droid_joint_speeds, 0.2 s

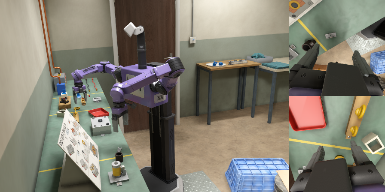R joints 68 102 114 126 -51 -107 -28, 372 -423 109, 0 1 -100, 100 -5 0, 74. L joints 152 47 26 116 -37 -79 -7, 462 269 141, 0 0 -100, -93 -37 0, 94. Torso joints 733. Base. Camera 1205 1410 755, -60 -74 -31, -77 64 -4

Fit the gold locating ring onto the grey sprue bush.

[0.12, 0.28, -0.26, -0.48, -0.02, 0.15, -1.06, 0.21, 0.00, 0.00, 0.00, 0.00, 0.00, 0.00, 0.00, 0.00, 0.001, 0.000, 0.000, 0.00]
